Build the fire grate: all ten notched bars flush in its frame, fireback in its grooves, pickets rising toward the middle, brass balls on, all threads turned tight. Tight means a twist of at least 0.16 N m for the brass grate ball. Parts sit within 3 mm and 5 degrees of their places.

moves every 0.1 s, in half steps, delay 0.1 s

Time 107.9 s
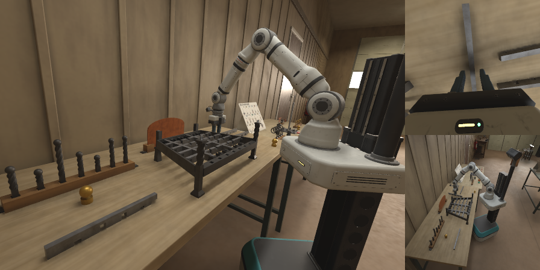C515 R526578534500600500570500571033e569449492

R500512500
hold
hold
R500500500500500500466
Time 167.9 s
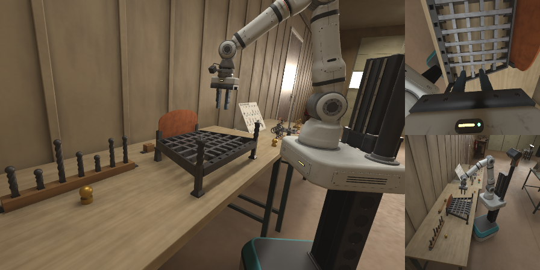C515 R529524456499600500420499561030e608413441

R561502487
R534502493
R512500498
hold
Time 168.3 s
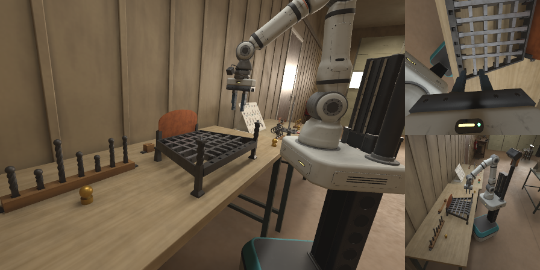C515 R541525454499600500420499561030e616412439

hold
hold
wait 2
R498502501
hold
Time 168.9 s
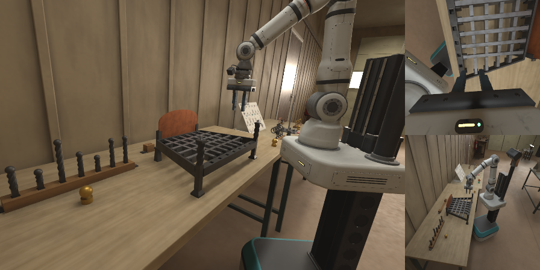C515 R541524454499600500420500560030e616412440

hold
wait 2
B500500503
B500500510
B500500521
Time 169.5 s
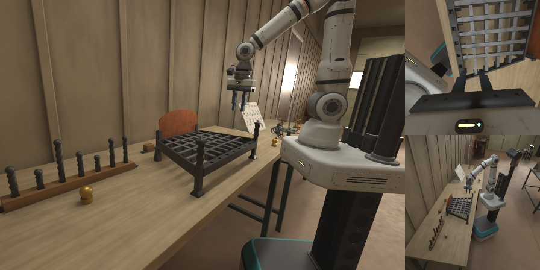C515 R541525454499600500420500560030e616412440

B500500534
B500500546
R499500498 B500500558
B500500569
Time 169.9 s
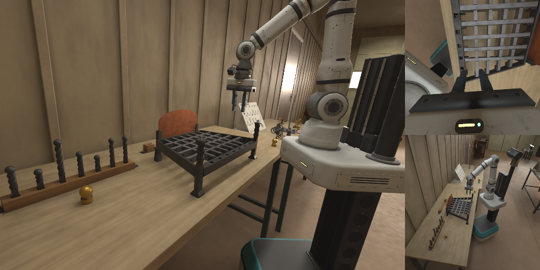C515 R540525447499600500416500555030e616412438

B501501580
B501501591
R500500498 B501501600
B500501607
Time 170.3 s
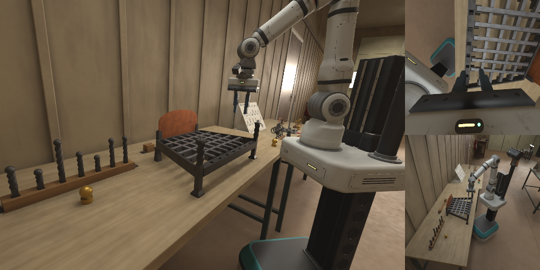C515 R539525431500600500409500541030e616412434

B501503613
R500500498 B502504617
R498500496500498500500 B501502619
B499502620
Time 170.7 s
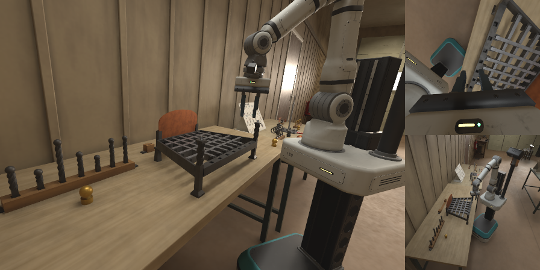C515 R543525408500600500402500519030e617412430

R503498505 B502506615
B502506610
B496500602
B498505595
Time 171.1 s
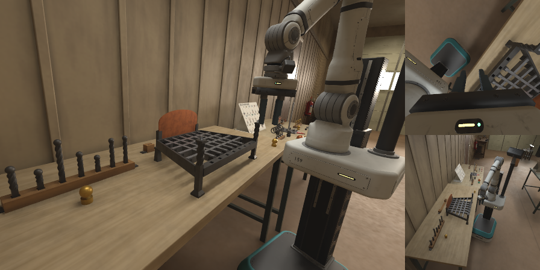C515 R554525383500600500400500491030e619412424

B499509587
B497505581
R496498514 B497506576
B499509565
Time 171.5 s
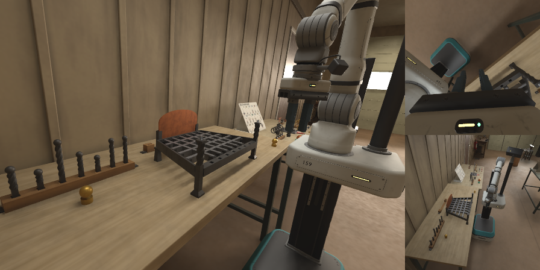C515 R566525369500600499404500471030e622412420

B498508556
B498507548
R497496510497502500500 B499509537
R501500493500502500500 B499509527
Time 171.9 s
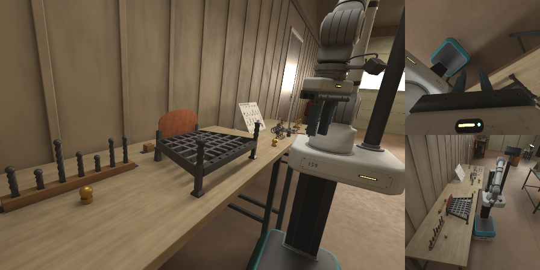C515 R574525361500600499408499460030e624412419

R500500500
B504509511
R499502499 B510509507
B517508501
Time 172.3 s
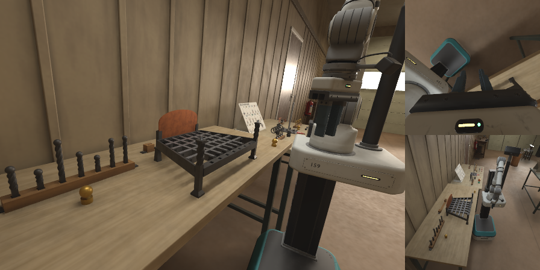C515 R578525358500600499410499457030e624412417

B523508495
B529507490
B534506485
B539506484
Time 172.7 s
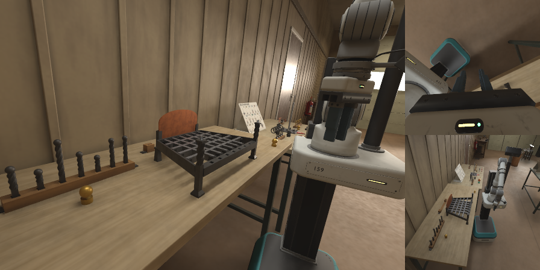C515 R575525347500600499411499455030e620412406

B543505483
B546505483
B550504483
B553503483
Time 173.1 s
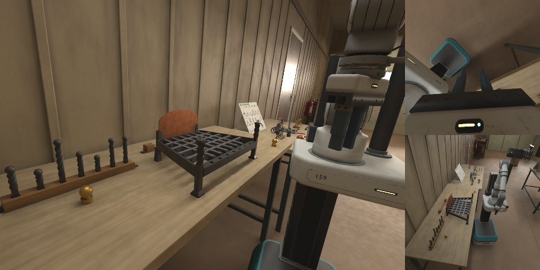C515 R567525331500600499411499455030e611412389

B555502482
B556502482
B557501482
B556500482
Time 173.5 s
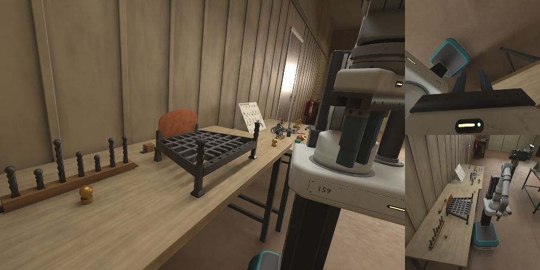C515 R556525310500600499411499455030e601412369

B555500482
R501498501 B554499483
B552498484
R500500500 B549498485
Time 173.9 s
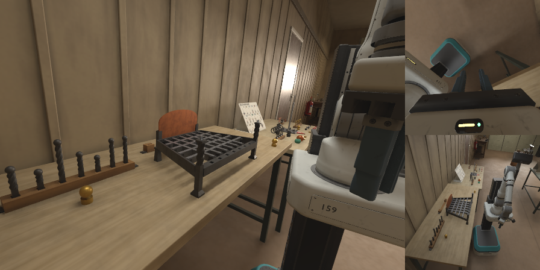C515 R546525290500600499410499456030e591412349

B545497488
B541497489
B536496492
B531496495
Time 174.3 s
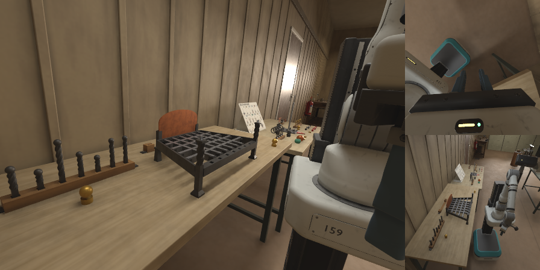C515 R536525274500600499410499457030e582412333

B526496498
B521496501
B514496503
B508496504
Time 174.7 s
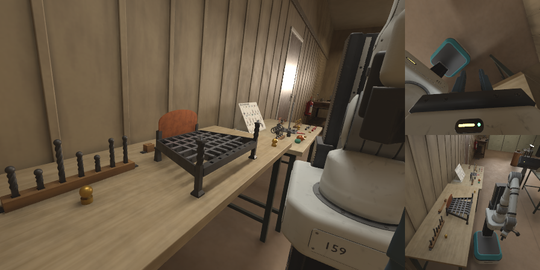C515 R530525266500600499409500458030e578412325

B503496502
B500496497
B500496487
B500496474
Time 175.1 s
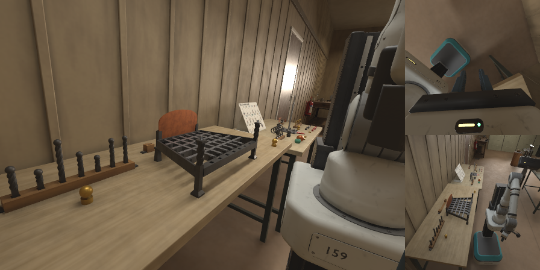C515 R530525265500600499409499458030e578412325

B499496459
R499500501 B499496445
B499495433
B499495423
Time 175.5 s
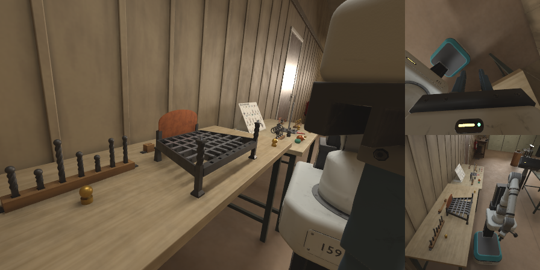C515 R524525270500600499406499466030e576412326

R499500502 B499495411
B500494403
B500494396
B498496391
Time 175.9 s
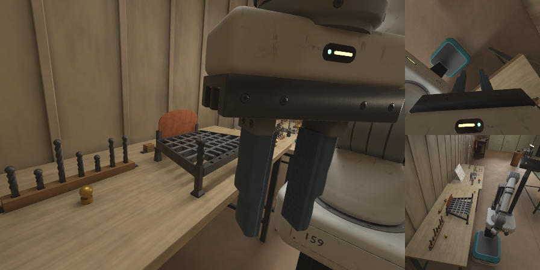C515 R510525283500600499402500483030e573412328

B499493387
R497500501500502500500 B502490386
B499494385
B497494381
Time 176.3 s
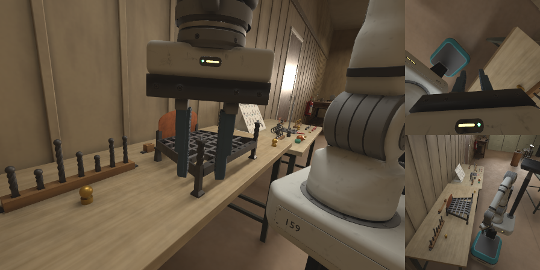C515 R497525303500600499400500507030e570412332

B502488391
B502489397
R500502498 B501493402
B504488406
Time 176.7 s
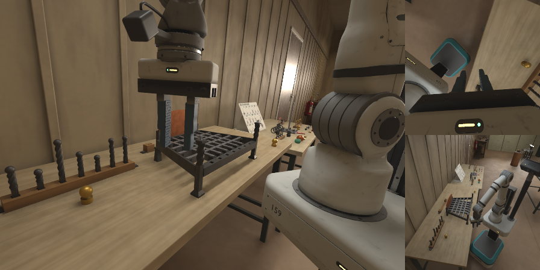C515 R492525328500600499406500534030e568412338

B505486417
B501491426
B502489429
B502486441
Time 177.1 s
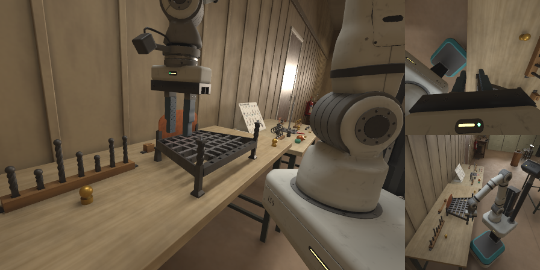C515 R491524346499600500414499552030e566412342

R491504506 B499488444
B499487450
B500485462
B499486474
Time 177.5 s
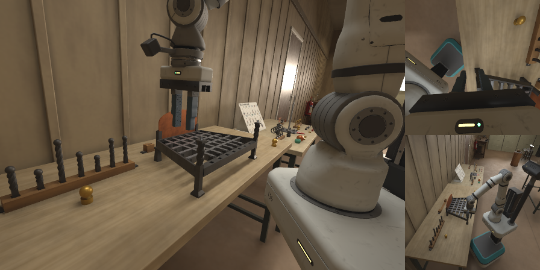C515 R491524358499600500421499561030e565412344

R501500497500498500500
R504498492
hold
hold
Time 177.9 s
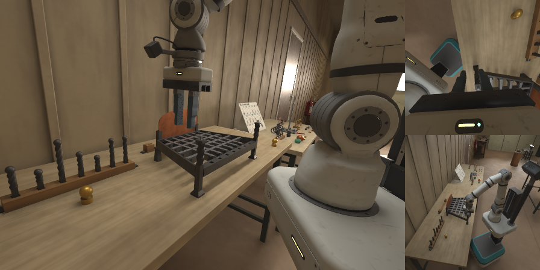C515 R491525360499600500422500563030e565412344

hold
hold
hold
hold
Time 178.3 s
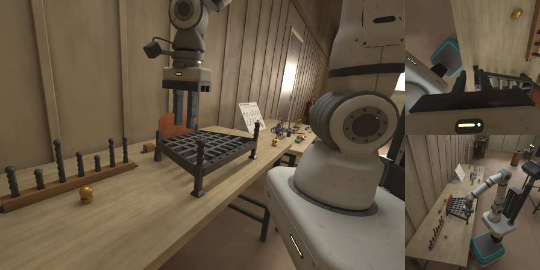C515 R491525360499600500422500563030e565412344

hold
B500500500 E499500
E486499
E459497
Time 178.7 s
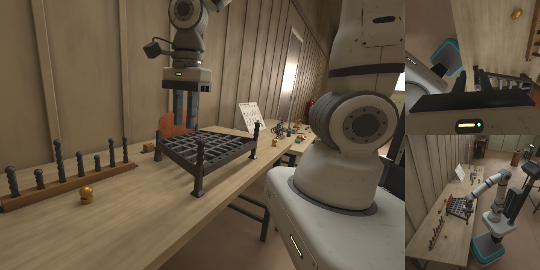C515 R490525360499600500422500563030e565412344

E425494
E399492
E389491
E401492
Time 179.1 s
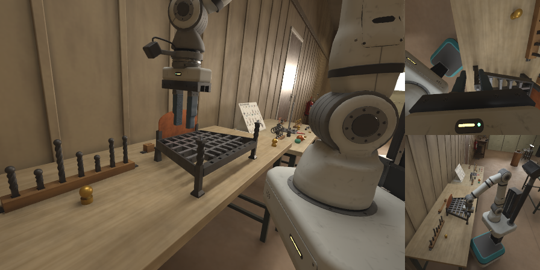C515 R490525360499600500422500563030e565412344

E431495
hold
hold
hold
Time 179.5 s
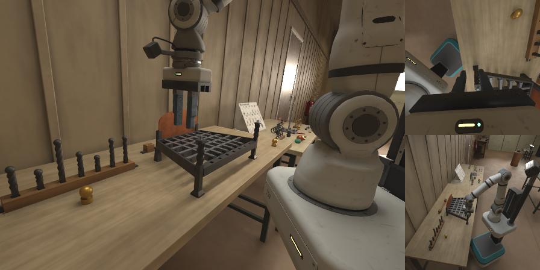C515 R491525360499600500422500563030e565412344

hold
hold
hold
R492500501500504500506
R478500504500510500500
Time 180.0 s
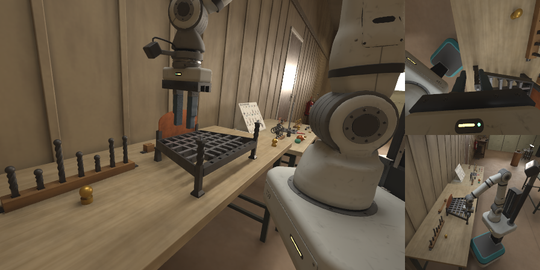C515 R490525361499600500423499564030e565412344

R447502509500526500500
R413504514500544500500
R388508518500556500500
R377508520500562500500
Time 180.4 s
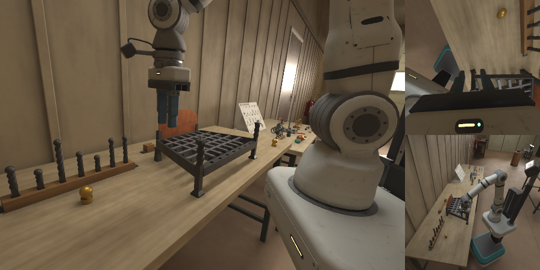C515 R474526363500600500444500583036e550415347

R374506521502564501500
R373506519502564501500
R373506519500564500500
R373506519500564500500
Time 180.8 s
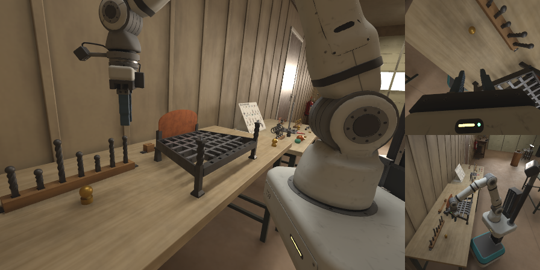C515 R447527367500600500487500599036e528424351

R374506521502564501500
R374506521502564501500
R373508519500564503500
R377510520500562503500
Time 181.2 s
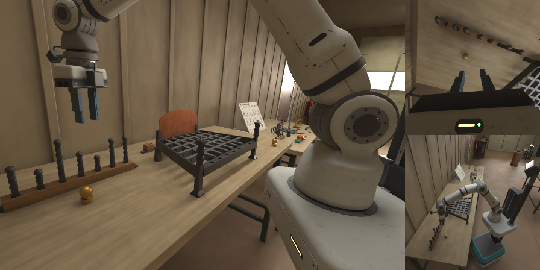C515 R421528372501600500533500594036e507439355

R396516519500552503500
R419522513502540501500
R453520508502524501500
R480514503499510502500
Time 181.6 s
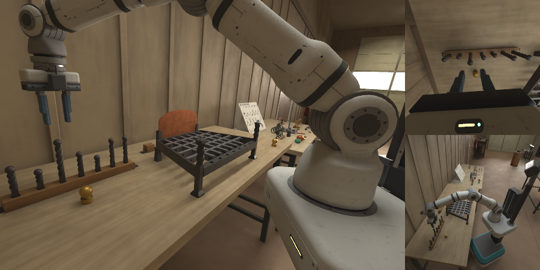C515 R404532374501600500560499580036e493455357

hold
hold
R498500499
hold
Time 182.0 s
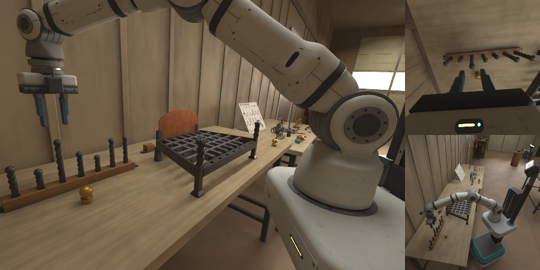C515 R403533375500600500561500579036e493456358

hold
hold
R503504500
R503512500
R501530498
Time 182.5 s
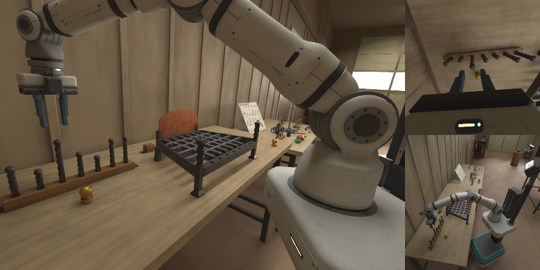C515 R403534375500600500561500580036e493456358

R502548497
R502558497
R501558498
R500550500
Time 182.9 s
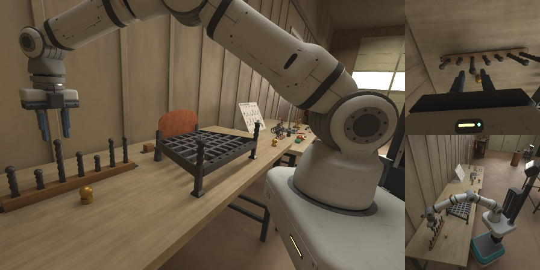C515 R404545374500600500561500579036e491459358

R500538500
R503522500
hold
R500502500
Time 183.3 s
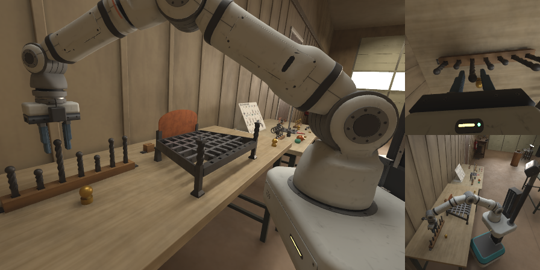C515 R404551374500600500561500579036e490460358

R500500500
R500500500502500501464
hold
R500498500500500500500
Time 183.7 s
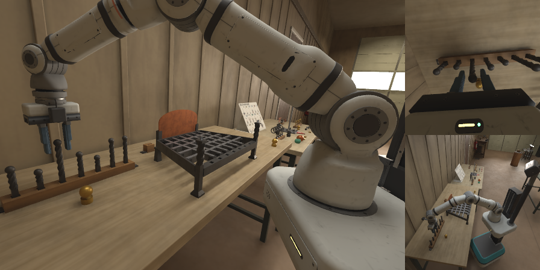C515 R404551374500600500561500579031e490460358

hold
hold
hold
hold
hold
